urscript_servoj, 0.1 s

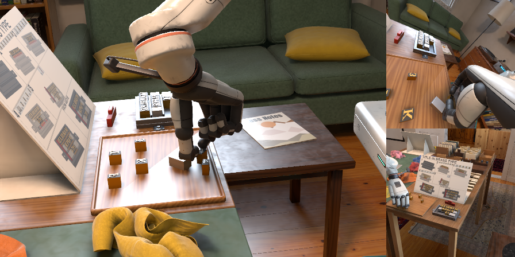R joints -23 30 99 -53 99 120, 526 93 22, 0 0 -100, -48 -88 0, 5, tips 25 47 154, 26 85 156, 9 62 100, -14 57 90, -30 56 81. Torso joints 431. Camera 503 997 474, 4 -91 -40, -100 -2 -5
servoj([-0.4054, 0.5200, 1.7219, -0.9168, 1.7353, 2.0958])
rq_move(245)
set_thumb([0.025, 0.047, 0.154])
set_index([0.026, 0.085, 0.156])
set_middle([0.009, 0.062, 0.100])
set_ring([-0.014, 0.057, 0.090])
set_little([-0.030, 0.056, 0.081])
set_torso([0.431])

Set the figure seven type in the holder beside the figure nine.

servoj([-0.4044, 0.4998, 1.7163, -0.9305, 1.7669, 2.0712])
rq_move(255)
set_thumb([0.025, 0.052, 0.152])
set_index([0.026, 0.079, 0.154])
set_middle([0.009, 0.062, 0.096])
set_ring([-0.014, 0.057, 0.086])
set_little([-0.029, 0.057, 0.079])
